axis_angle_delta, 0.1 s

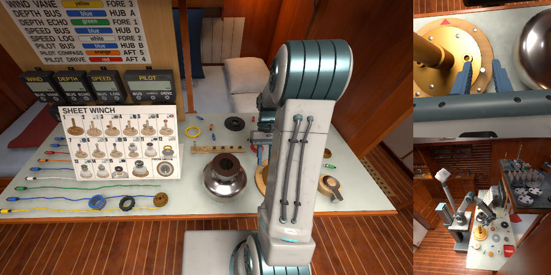R 384 -79 95, -58 -1 -81, -1 100 0, 30. Base. Head -1 47. Camera 3 149 647, 68 -1 -73, -1 -100 0

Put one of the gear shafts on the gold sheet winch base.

position: 0.0 0.0 -0.5; rotation: 0.15 -0.98 -0.10 0.1
base: 0.0 0.0 0.0
